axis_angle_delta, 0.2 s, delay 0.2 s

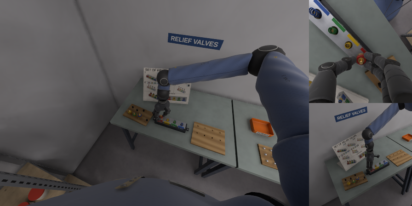R 628 13 77, 1 0 -100, -49 87 0, 19, tips 0 -22 176, 15 19 178, -15 20 178. Base. Camera 135 5 826, 63 8 -77, 12 -99 0

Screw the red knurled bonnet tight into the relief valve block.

position: -0.1 0.0 0.0; rotation: 0.00 0.00 -1.00 45.7; gripper: 0.5; thumb: 0.0 0.8 -0.4; index: 0.0 -0.7 -0.2; middle: 0.0 -0.7 -0.2
base: 0.0 0.0 0.0
